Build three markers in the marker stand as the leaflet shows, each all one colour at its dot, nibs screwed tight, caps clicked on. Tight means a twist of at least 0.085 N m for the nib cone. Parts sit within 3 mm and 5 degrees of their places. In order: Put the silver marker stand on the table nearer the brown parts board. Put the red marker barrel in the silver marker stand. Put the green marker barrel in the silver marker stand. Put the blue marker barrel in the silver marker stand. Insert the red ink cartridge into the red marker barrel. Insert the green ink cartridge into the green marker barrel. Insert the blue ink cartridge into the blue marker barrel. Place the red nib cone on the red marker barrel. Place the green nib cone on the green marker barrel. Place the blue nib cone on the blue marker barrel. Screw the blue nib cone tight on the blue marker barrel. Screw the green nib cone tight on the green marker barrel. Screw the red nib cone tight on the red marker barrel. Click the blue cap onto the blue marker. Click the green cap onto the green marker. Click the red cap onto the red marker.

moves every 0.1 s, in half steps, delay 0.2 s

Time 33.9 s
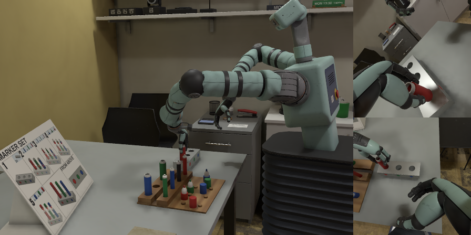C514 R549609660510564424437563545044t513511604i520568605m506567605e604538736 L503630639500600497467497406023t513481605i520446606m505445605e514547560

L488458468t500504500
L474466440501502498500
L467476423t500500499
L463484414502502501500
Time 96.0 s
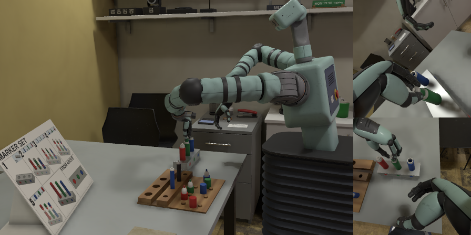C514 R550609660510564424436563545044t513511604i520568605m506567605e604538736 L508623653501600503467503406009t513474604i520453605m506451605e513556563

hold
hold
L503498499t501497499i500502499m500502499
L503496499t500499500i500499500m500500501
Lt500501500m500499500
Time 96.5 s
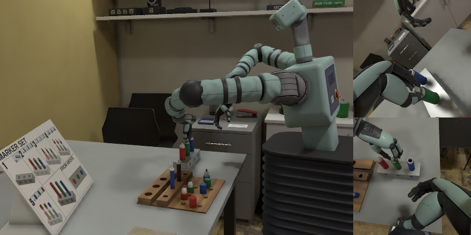C514 R550609660510564424436563545044t513511604i520568605m506567605e604538736 L508624653501600503467503406009t513474604i520454605m505452605e513556563

L503492499t500501500i500498500m500498500
L503478499t500502500i500498500m500497500
L501462494t500503500i500497500m500497500
L495466463t500507500i500489500m500491500
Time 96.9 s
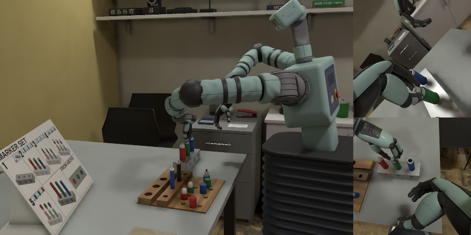C514 R550609660510564424437563545044t513511604i520568605m506567605e604538736 L508623652501600503467503406012t513476604i520452605m506450605e513555562

L486476429t500505500i500490500
L485484410498502499500t500502500
L484490405
L484494405497502501500
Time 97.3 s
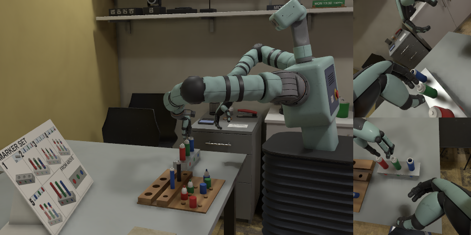C514 R550609660510564424436563545044t513511604i520568605m506567605e604538736 L506617642500600503467503406027t513482604i520442605m506442605e516551550

L483496406
L485496407498502499500
L484496405
L484496405498502499500
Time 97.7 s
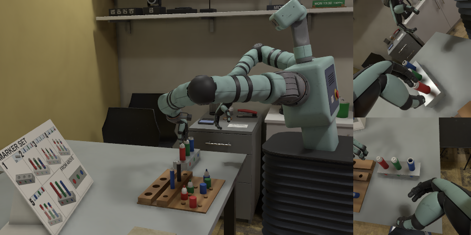C514 R550609660510564424436563545044t513511604i520568605m506567605e604538736 L502616621500600502466502406027t513481604i520441605m506441605e523549535

L484496405
L483496406497502501500
L483498406
L485500407
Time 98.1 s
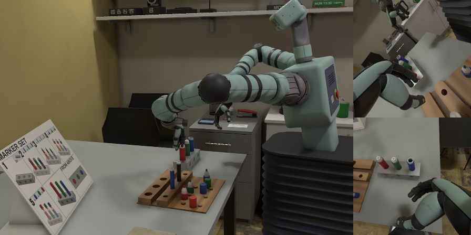C514 R549609660510564424436563545044t513511604i520568605m506567605e604539736 L498616599500600502465501406027t513481604i520441605m506441605e531546524

L484500409498502499500
L485502419
L490502435497502501500
L496500466
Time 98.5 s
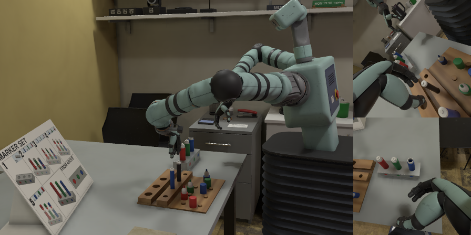C514 R550609660510564424436563545044t513511604i520568605m506567605e604539736 L494616579500600501464501407027t513481604i520441605m506441605e537543518

L500498491
hold
hold
hold
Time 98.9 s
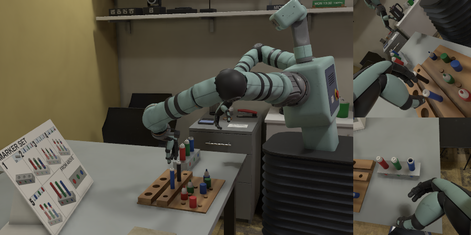C514 R549609660510564424437563545044t513511604i520568605m506567605e604539736 L492617572500600500463500407027t513481604i520441605m506441605e538543517

hold
L504496502
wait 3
L503516504
L503534506
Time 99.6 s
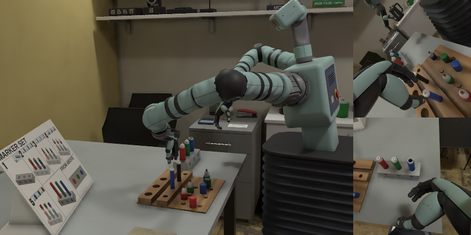C514 R549609660510564424436563545044t513511604i520568605m506567605e604539736 L493617572500600500463500407027t513481604i520441605m506441605e538543517

L503538504
L502534501
L504520502
hold
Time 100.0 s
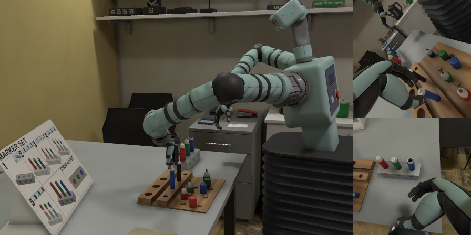C514 R549609660510564424437563545044t513511604i520568605m506567605e604539736 L492625573500600500463500407027t513481604i520441605m506441605e535547518

hold
hold
Lt500497500i500503500m500503500
Lt500495500i500505500m500505500
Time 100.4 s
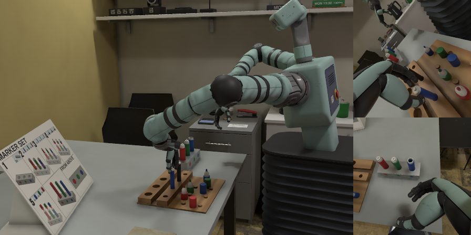C514 R550609660510564424436563545044t513511604i520568605m506567605e604538736 L493626573500600500463500407027t513481604i520441605m506441605e535547519

Lt500495500i500505500m500505500
Lt500495500i500505500m500505500
Lt500496500i500505500m500505500
Lt500496500i500505500m500505500
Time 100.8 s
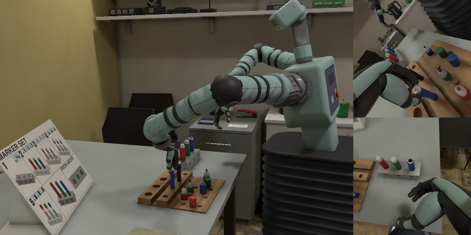C514 R549609660510564424437563545044t513511604i520568605m506567605e604539736 L493626573500600500463500407017t513476604i520446605m506446605e535547519

Lt500496500i500506500m500506500
Lt500499500i500506500m500506500
Lt500497499i500502499m500501499
Lt501492498i499502499m500502498
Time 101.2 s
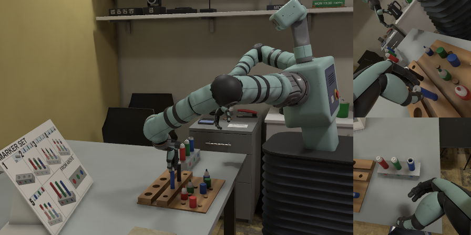C514 R550609660510564424436563545044t513511604i520568605m506567605e604539736 L493626573500600500463500407010t513474605i520451606m506451606e535547519

Lt501491497
Lt501490498i499503499m499504499
Lt500492498i499504499
Li499505498
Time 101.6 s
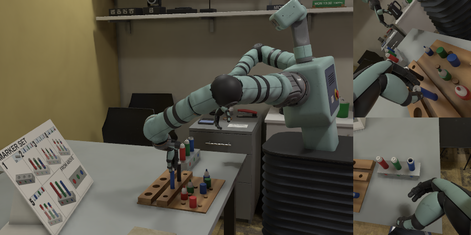C514 R549609660510564424437563545044t513511604i520568605m506567605e604539736 L493626573500600500463500407009t513473604i520450606m506451605e535547519

Lm500504498
hold
hold
L503492499
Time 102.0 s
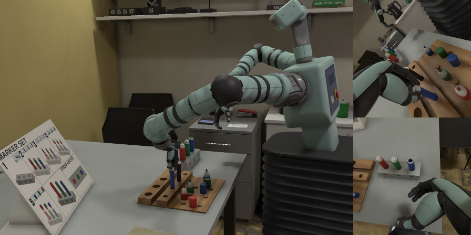C514 R549609660510564424437563545044t513511604i520568605m506567605e604539736 L493626573500600500463500407009t513473605i520451605m505451606e535547519

L503482499
L502472501
L504464502
L503458504
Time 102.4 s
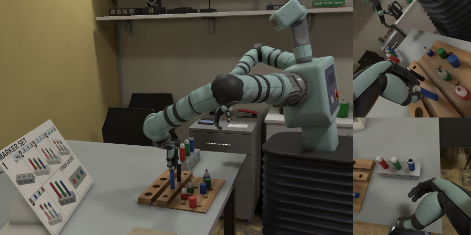C514 R549609660510564424437563545044t513511604i520568605m506567605e604539736 L492623573500600500463500407009t513473605i520451605m505451605e536546518

L504440509
L507420520
L512414536498498499500
L514418553e494482511
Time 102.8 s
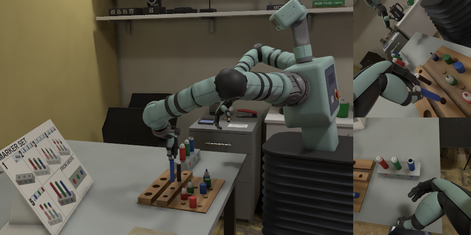C514 R549609660510564424437563545044t513511604i520568605m506567605e604539736 L493611575499600500463500407009t513473605i520451605m505451605e539541517

L517428569e486486517
L519440581
L519452586
L522458589
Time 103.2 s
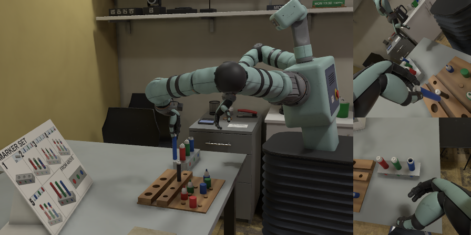C514 R550609660510564424437563545044t513511604i520568605m506567605e604539736 L496595590500600499464499407009t513473605i520451605m505451605e536538520

L524466593502498501500
L523472595
L522478597
L524484598
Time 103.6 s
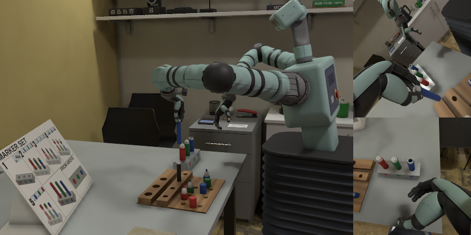C514 R549609660510564424437563545044t513511604i520568605m506567605e604538736 L501588610500600499465499406009t513473605i520451605m505451605e528539529

L524490598503498499500
L524494598
L524498598502498501500e468500580
L522504597
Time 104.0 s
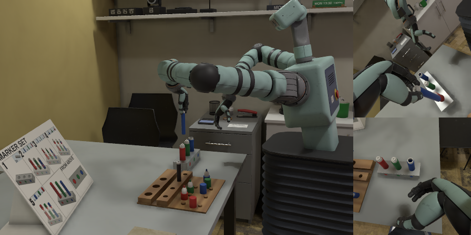C514 R549609660510564424437563545044t513511604i520568605m506567605e604538736 L505586632501600499465499406009t513473605i520451605m505451605e520540543

L523512595
L523522595
L521532591502498501500
L519542581
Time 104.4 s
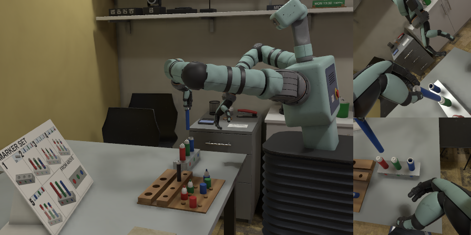C514 R550609660510564424436563545044t513511604i520568605m506567605e604538736 L510589654501600499466499406009t513473605i520451605m505451605e514542562

L514548553
L508544527
L504526509502498501500
hold
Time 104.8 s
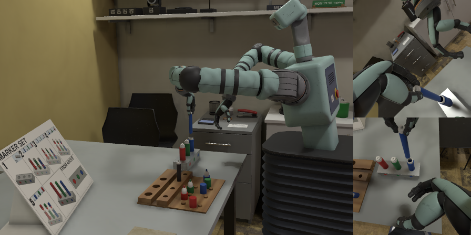C514 R550609660510564424436563545044t513511604i520568605m506567605e604538736 L513599667501600499466499406009t513473605i520451605m505451605e513547574

hold
hold
hold
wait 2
L502498496
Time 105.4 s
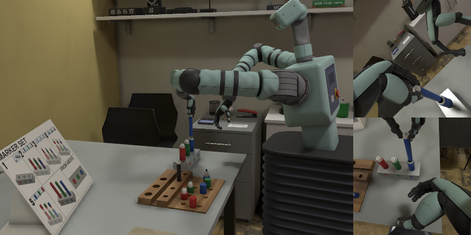C514 R550609660510564424436563545044t513511604i520568605m506567605e604538736 L513600667500600499467500406009t513473605i520451605m505451605e513548574

hold
L501496498
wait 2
L501502498502500501500
L502504496
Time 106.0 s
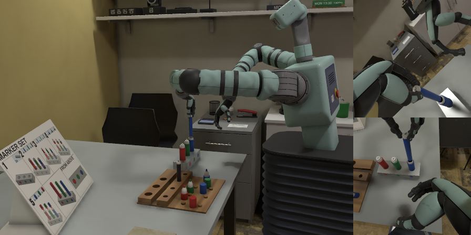C514 R550609660510564424436563545044t513511604i520568605m506567605e604538736 L513600667500600499467500405009t513473605i520451605m505451605e513548574

L502502496
hold
hold
hold
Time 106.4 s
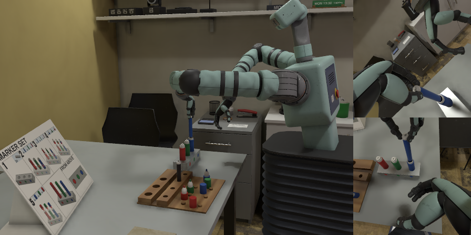C514 R550609660510564424436563545044t513511604i520568605m506567605e604538736 L513601667500600500467500405009t513473605i520451605m505451605e513549574

L504496497
L505496498
hold
L503498499
hold
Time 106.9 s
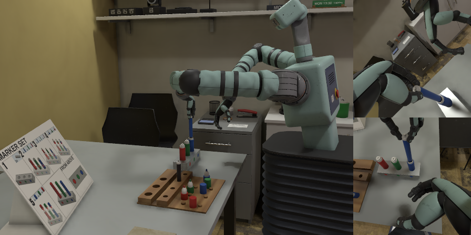C514 R550609660510564424436563545044t513511604i520568605m506567605e604538736 L513601667500600500467500406009t513473605i520451605m505451605e513548574

hold
L503500499
L501504498
L501506498
L503506499
hold
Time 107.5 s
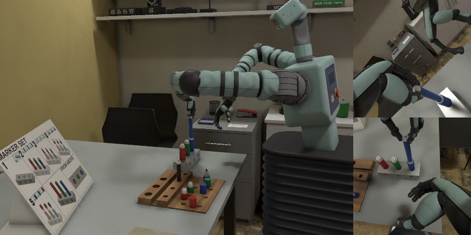C514 R550609660510564424436563545044t513511604i520568605m506567605e604538736 L513602667500600500467500405009t513473605i520451605m505451605e513549574

hold
hold
hold
L503514499
L501534498
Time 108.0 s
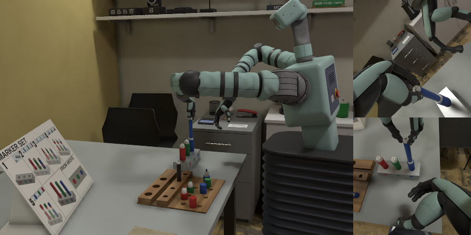C514 R550609660510564424436563545044t513511604i520568605m506567605e604538736 L513603667500600500467500405009t513473605i520451605m505451605e513550574

L501550498
L504560497
L504558497
L501552498
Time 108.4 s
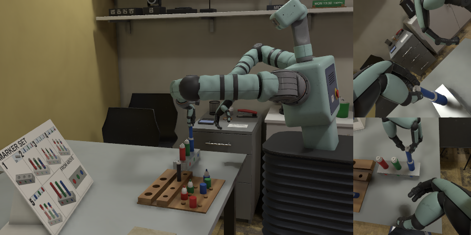C514 R550609660510564424436563545044t513511604i520568605m506567605e604538736 L513614666500600500467500406009t513473605i520451605m505451605e513556574

L503536499
L503520499
L503508499
hold
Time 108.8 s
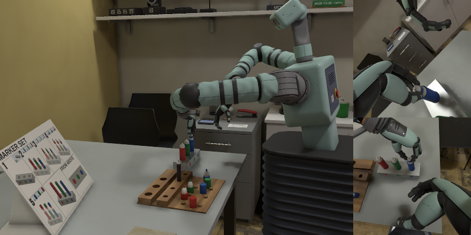C514 R550609660510564424436563545044t513511604i520568605m506567605e604538736 L513623666500600500467500406009t513473605i520451605m505451605e513561575

Lm500502499
L501498498
Lt500494498i500503499
Lt500498500i500501500m500501500
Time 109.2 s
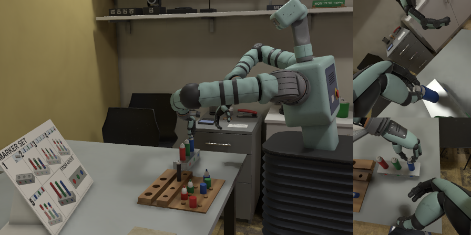C514 R550609660510564424436563545044t513511604i520568605m506567605e604538736 L513624666500600500467500406009t513473605i520451605m505451605e513561575

L503496499t500501500i500499500m500499500
Lt500501500
L503492499t500502500i500498500m500498500
L503476499t500502500i500497500m500497500
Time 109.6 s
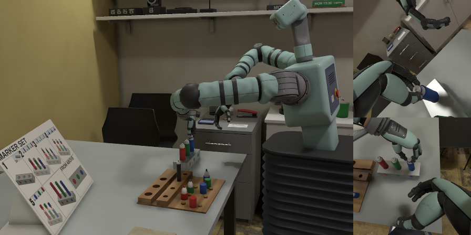C514 R550609660510564424436563545044t513511604i520568605m506567605e604538736 L513624666500600500467500405012t512474605i520450605m505450605e513561575

L501462494t500505500i500493500m500493500
L498468458t500507500i500491500m500490500
L494482419500502500500
L493492400
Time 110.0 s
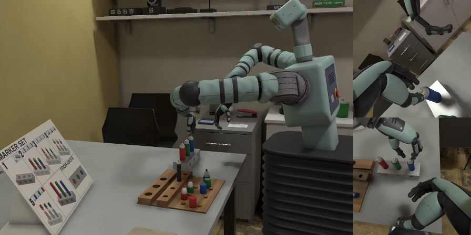C514 R550609660510564424436563545044t513511604i520568605m506567605e604538736 L513618663500600500467500405022t512479605i520444605m505444605e513557571

L493496396
L493498396498502499500
L492498398
L492500398
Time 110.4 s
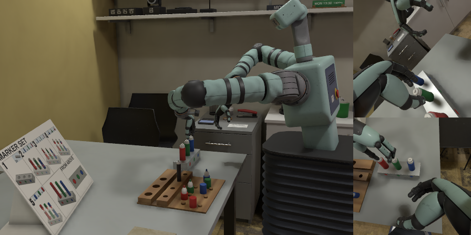C514 R550609660510564424436563545044t513511604i520568605m506567605e604538736 L510617640499600501466500406030t512482605i520440605m505439605e516555550

L492500398
L492502398498502499500
L492502398
L495504397
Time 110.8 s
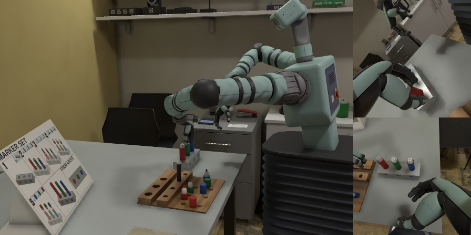C514 R550609660510564424436563545044t513511604i520568605m506567605e604538736 L508618618499600501466500406030t512482605i520440605m505439605e524551532

L492504398
L492506398498502499500
L492508398
L491508399
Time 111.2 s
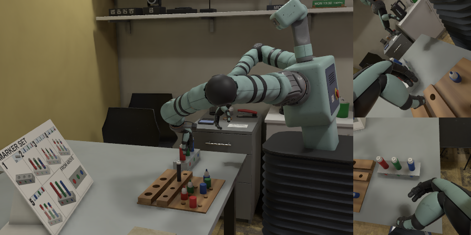C514 R550609660510564424436563545044t513511604i520568605m506567605e604538736 L506619595500600500465500406030t512482605i520440605m505439605e534546520

L493512400498502499500
L493518400
L493522405
L496528427
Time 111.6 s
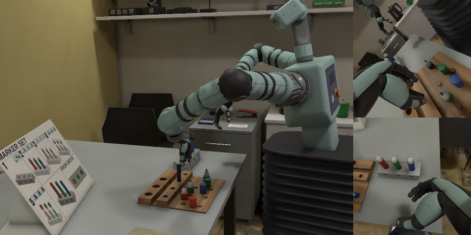C514 R550609660510564424436563545044t513511604i520568605m506567605e604538736 L504623572500600500464500407030t512482605i520440605m505439605e542541513

L499532452
L499520477497502501500
hold
L504496500
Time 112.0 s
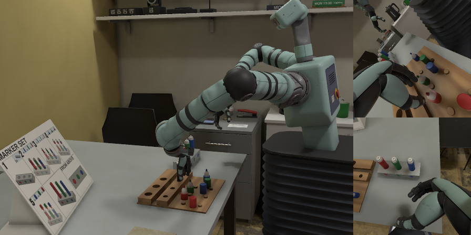C514 R549609660510564424437563545044t513511604i520568605m506567605e604538736 L503629560500600500464500407030t512482605i520440605m505439605e543542512

hold
L504500502
L503522504
L504546505
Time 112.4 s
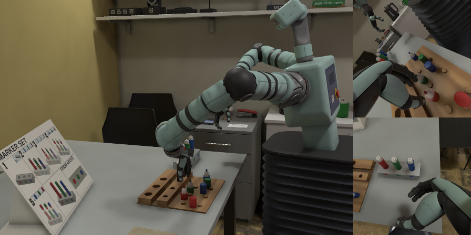C514 R550609660510564424436563545044t513511604i520568605m506567605e604538736 L503629560500600499463499407030t512482605i520440605m505439605e543542512

L503552504e480530512
L502546501e478524515
L502526501e490518506
Le497510501
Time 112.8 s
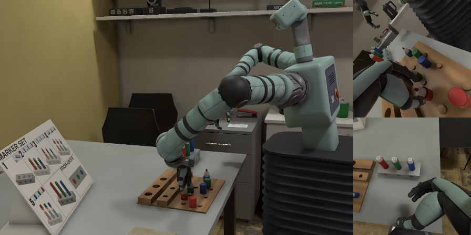C514 R549610660510564424437563545044t513511604i520568605m506567605e604539736 L503641561500600499463499407030t512482605i520440605m505439605e539548515

hold
hold
hold
hold
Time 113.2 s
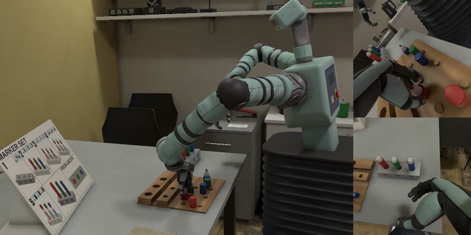C514 R550609660510564424436563545044t513511604i520568605m506567605e604538736 L503642561500600499463499407030t512482605i520440605m505439605e539549514

hold
L503496504
hold
hold
hold
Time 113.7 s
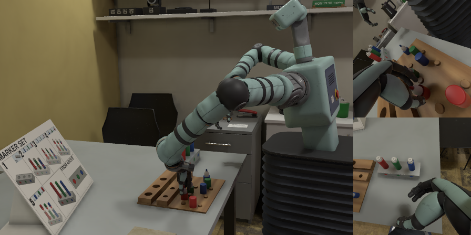C514 R550609660510564424436563545044t513511604i520568605m506567605e604538736 L503642561500600499463499407030t512482605i520440605m505439605e539549515

Lt501493500i500506500m500505500
hold
Lt500493500i500506500
Lt500494500i500506500m500505500
Lt500495500i500506500m500505500
Lt500494500i500506500m500505500
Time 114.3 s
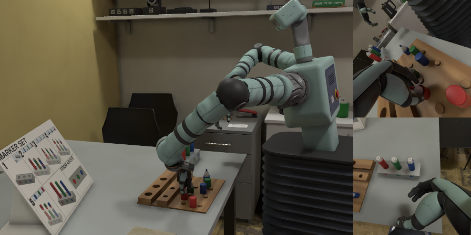C514 R549609660510564424437563545044t513511604i520568605m506567605e604538736 L503642561500600499463499407018t513476605i520446606m505444605e539549515

Lt500499499i499501499m500505500
Lt500496499i499503499m500501500
Lt501492497i499505498m500502498
Lm500501499
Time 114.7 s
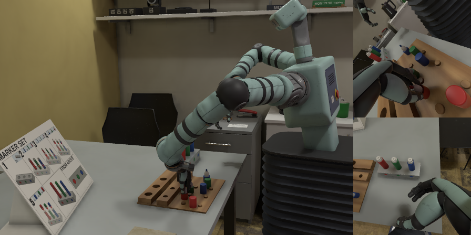C514 R550609660510564424436563545044t513511604i520568605m506567605e604539736 L503642561500600499463499407013t512474605i520449606m505448606e539549515

Lt501493498i499504499
hold
hold
Lm500503499
